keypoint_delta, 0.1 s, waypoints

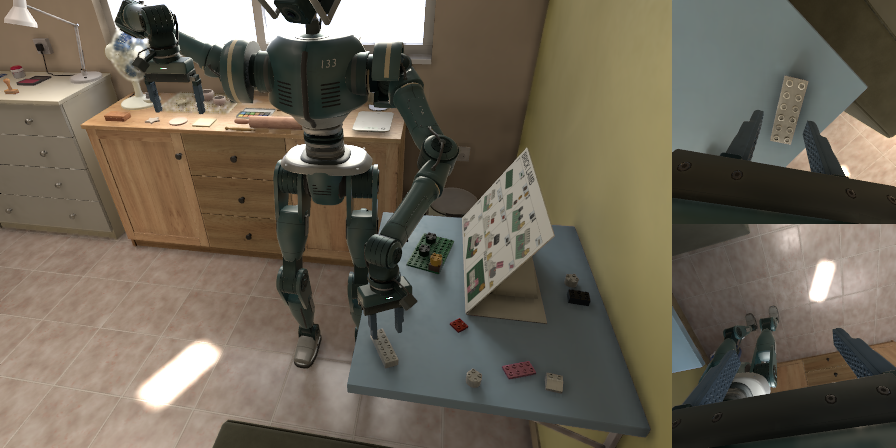R -419 415 1120, 0 100 0, -98 0 20, 110. L 79 797 700, 4 99 -13, -96 0 -29, 48. Base. Camera 862, -3 58 81, 100 4 0

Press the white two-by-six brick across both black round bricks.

R500500500 L501500500499500500499500500 B500500500
